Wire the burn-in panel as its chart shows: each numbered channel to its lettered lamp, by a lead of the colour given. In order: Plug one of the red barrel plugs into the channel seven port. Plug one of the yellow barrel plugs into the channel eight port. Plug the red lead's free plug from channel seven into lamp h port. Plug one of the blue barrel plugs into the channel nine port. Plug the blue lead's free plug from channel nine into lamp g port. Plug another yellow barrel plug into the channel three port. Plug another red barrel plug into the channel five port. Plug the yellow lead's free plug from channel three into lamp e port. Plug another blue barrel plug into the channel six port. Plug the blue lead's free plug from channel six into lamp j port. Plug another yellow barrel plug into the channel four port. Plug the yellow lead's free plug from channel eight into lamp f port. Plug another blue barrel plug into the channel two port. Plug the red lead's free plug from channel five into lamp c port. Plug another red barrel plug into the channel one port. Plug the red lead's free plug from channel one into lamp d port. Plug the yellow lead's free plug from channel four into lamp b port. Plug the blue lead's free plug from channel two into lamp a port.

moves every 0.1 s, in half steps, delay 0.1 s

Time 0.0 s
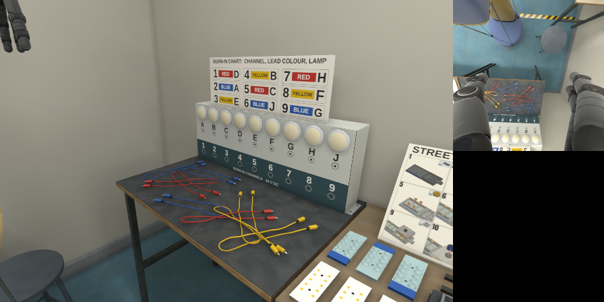C519 R354489439499600500430500572152t500408677i515590678m485590678e439369366

R498498498
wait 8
Rt500501500i500499500m500499500
R498504498t500509500i500491500m500491500
R498510498t500512500i500488500m500488500
Rt500511499i500489499m500489499
Rt500508499i500490499m500490499
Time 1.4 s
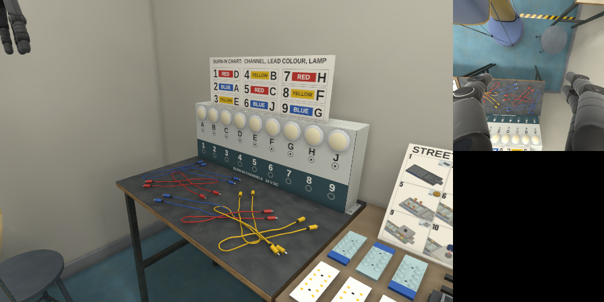C519 R354491439499600499430500571136t500420677i515578678m485578678e439369367

R496498499t500507500i500489500m500489500
Rt500506500i500488500m500488500
Rt500506500i500488500m500488500
Rt500507500i500495500m500495500
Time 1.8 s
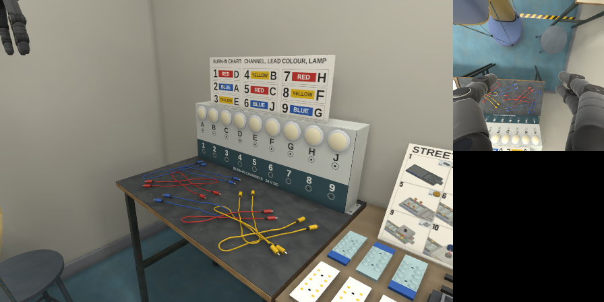C519 R354491439499600500430500572114t500428677i515565678m485565678e439369367

R498496498t500508500i500496500m500496500
Rt500508500i500498500m500498500
Rt500503501i500493500m500493500
Rt500499500i500499500m500499500
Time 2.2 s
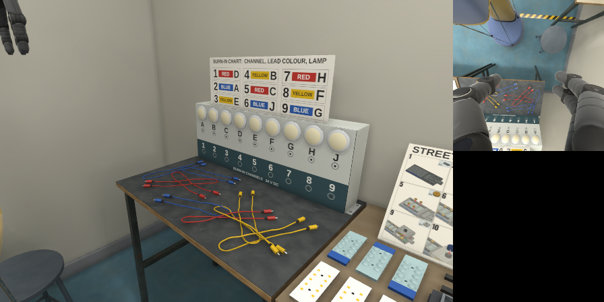C519 R354491439499600500430500572101t500436677i515560678m485560678e439369367

Rt500501500i500497500m500497500
Rt500513499i500492500m500492500
Rt500503500i500501500m500501500
B500499502
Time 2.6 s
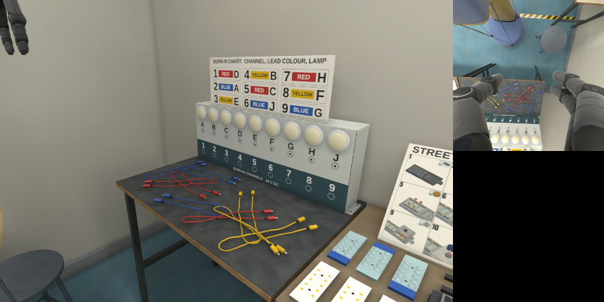C519 R354491439499600500430500572089t500443677i515555678m485555678e439369367

R500498498500502500500 B501499504
R504498499i500503500m500503500 B502499505
R506498501500504500500 B502498507
R508500501 B502497509
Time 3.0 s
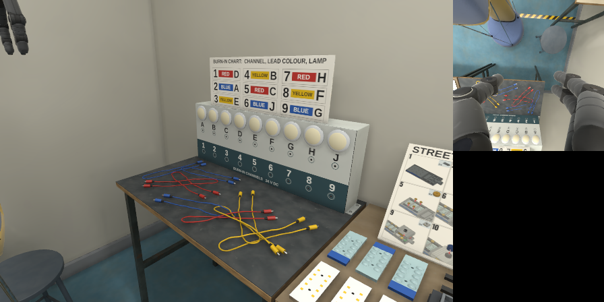C519 R354491439499600499430500572099t500438677i515560678m485560678e440370368

R508498499500504500500 B502496511
R508498499500504500500 B503496512
R510498500500506500500 B504496514
R512498502500506500500 B504495516
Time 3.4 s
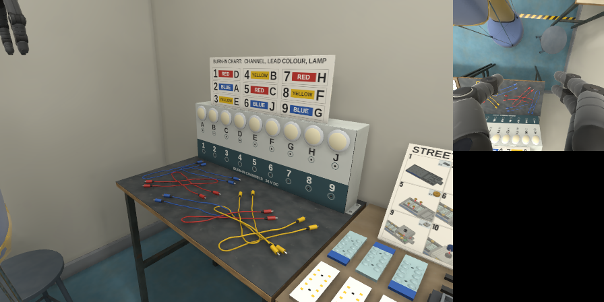C519 R354491439499600499430500572099t500438677i515560678m485560678e442370371

R514498503500506500500 B504495517
R514498501500508498500 B504495518
R516498501500508498500 B505494519
R516498503500508500500 B505493521
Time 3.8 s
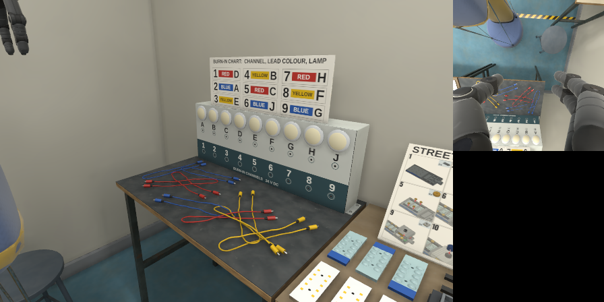C519 R354491439500600499430500572099t500438677i515560678m485560678e444370375

R520498504502510500500 B505493522
R520500504500510500500e513498494 B506493522
R518500501500508500500e513498494 B506493523
R518498501500508500500 B506493524
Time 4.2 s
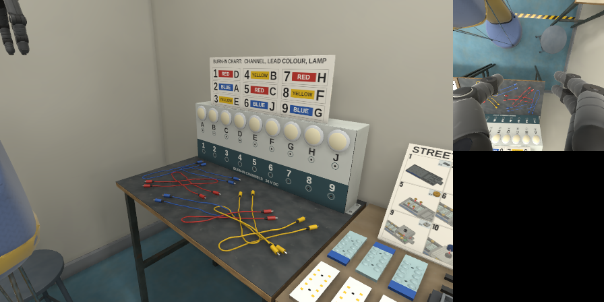C519 R354491439499600500430500572099t500438677i515560678m485560678e448370379

R520498502500510498500 B506493524
R520498504500510498500 B506493524
R520498504500510500500 B506493525
R520498504500510500500 B506492525
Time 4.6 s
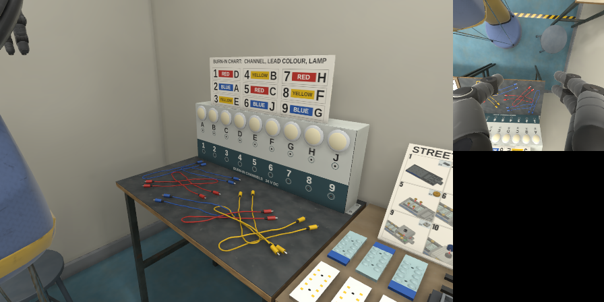C519 R354491439499600500430500572099t500438677i515560678m485560678e451371384

R520500504500510500500 B506492524
R520498504500510500500 B506493524
R520498504500508500500 B506493524
R518498503500508500500 B506493523
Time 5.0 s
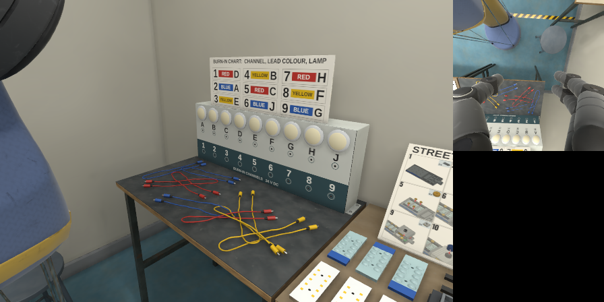C519 R354491439499600499430500572099t500438677i515560678m485560678e454371391

R518498503500510498500 B505493522
R516498503500508498500 B505494521
R514498501500508500500 B505494521
R514500503500508500500 B505494520
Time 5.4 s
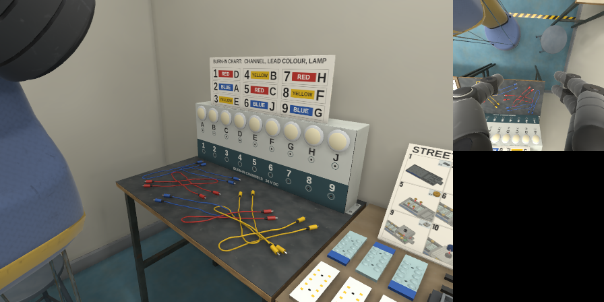C519 R354490439499600499430500572099t500438677i515560678m485560678e456372396

R516500503500506500500 B505494518
R514498503500506500500 B504495517
R510498500500506500500e509498496 B504495516
R506498499500506498500e507498495 B504496514
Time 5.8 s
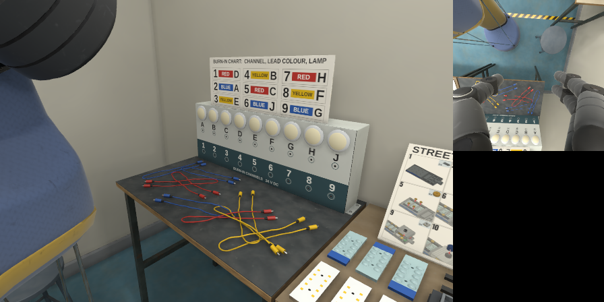C519 R354491439499600499430500571099t500438677i515560678m485560678e458372400

R508498499500506498500e508500499 B503496512
R506498501500504500500 B502497510
R506498501500504500500 B502497509
R504500501 B502498507
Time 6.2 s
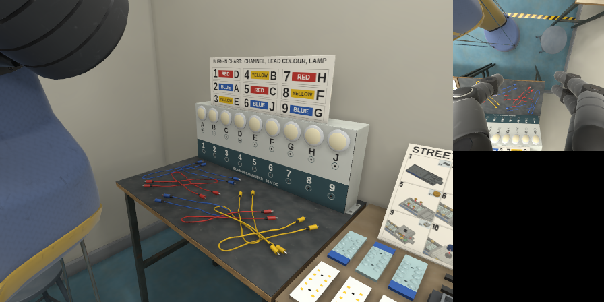C519 R354491439499600499430500572099t500438677i515560678m485560678e459372403

R502500500 B501498505
B501499504
R499498496
hold
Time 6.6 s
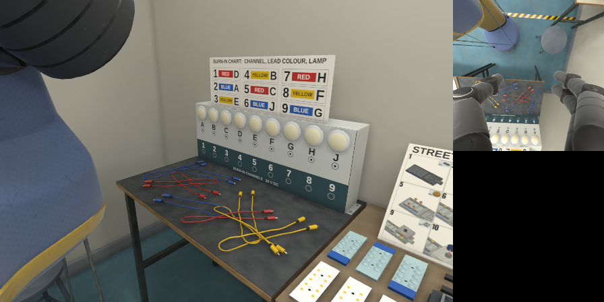C519 R354491439499600499430500571099t500438677i515560678m485560678e459372404

hold
R515516507
R533536518500498500500
R555556533500496500500
